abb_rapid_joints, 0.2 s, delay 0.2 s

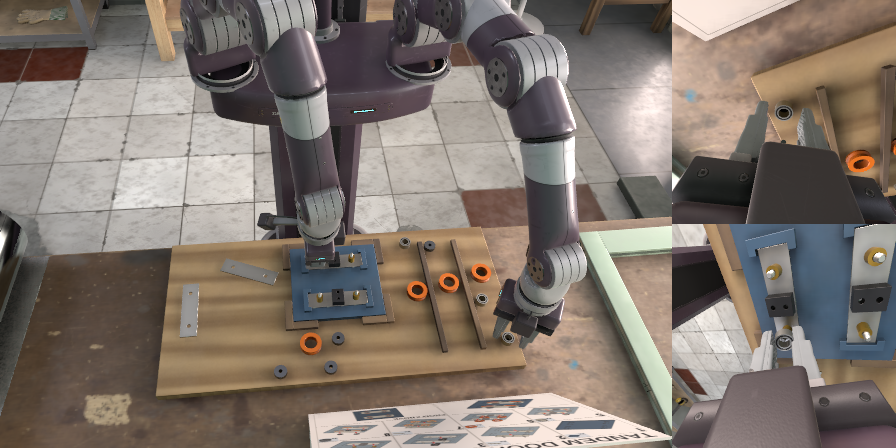R joints -24 41 28 93 10 32 -76, 360 -32 64, -24 0 -97, 97 1 -24, 21. L joints 13 57 21 62 0 39 -42, 545 298 49, 0 0 -100, -50 -87 0, 36. Torso joints 776. Base. Camera 938 -75 899, -61 8 -79, 10 100 3
T_ROB_R: MoveAbsJ [-23.9,40.7,27.5,92.8,10.3,32.3,-76.0], vmax, fine, tool0;
T_ROB_R: g_MoveTo 20.7;
T_ROB_L: MoveAbsJ [12.6,57.4,21.4,61.8,-0.4,39.2,-42.1], vmax, fine, tool0;
T_ROB_L: g_MoveTo 36.1;
Set_torso [776.1];
Set_base [0.0,0.0,0.0];

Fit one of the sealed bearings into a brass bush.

T_ROB_R: MoveAbsJ [-23.8,41.3,27.8,92.4,10.5,31.7,-76.3], vmax, fine, tool0;
T_ROB_R: g_MoveTo 0.1;
